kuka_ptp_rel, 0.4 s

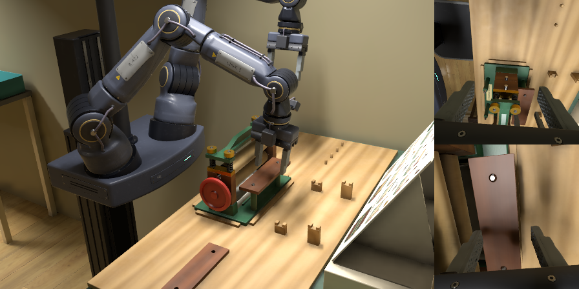R joints -51 62 -52 74 29 73 94, 507 -11 125, -12 1 -99, 99 0 -12, 61. L joints -29 11 -34 91 0 80 -95, 422 242 289, 0 -24 -97, 100 -1 0, 80. Torso joints 553. Base. Camera 995 -989 691, -50 76 -42, 84 54 -5

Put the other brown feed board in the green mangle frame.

R: PTP_REL {A1 5.40, A2 0.33, A3 -0.37, A4 -7.61, A5 -1.44, A6 3.85, A7 -1.47}
L: PTP_REL {A1 -0.06, A2 -0.13, A3 0.01, A4 0.10, A5 -0.07, A6 -0.02, A7 0.07}
